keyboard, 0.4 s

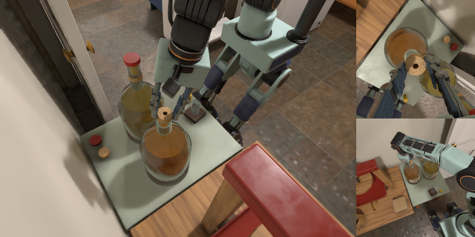R -25 436 322, -22 98 0, -98 -22 0, 40. Base. Camera 790, 1 83 56, 100 -1 0

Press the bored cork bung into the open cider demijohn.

> d1 f12 x9
